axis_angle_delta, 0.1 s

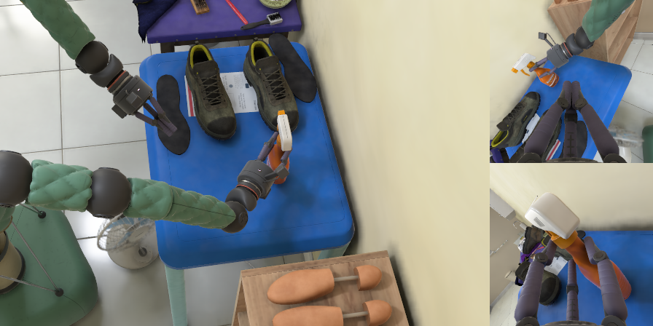R 812 -318 848, 86 51 -5, 51 -86 -11, 48. L 562 -212 957, 40 -79 -47, -89 -45 0, 2. Camera 255 -935 2207, 29 39 -87, 86 -50 6

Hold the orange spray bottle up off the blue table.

right position: 0.1 0.0 0.1; rotation: -0.78 -0.62 0.01 0.3; gripper: 3.6
left position: 0.0 0.0 0.0; gripper: 0.0
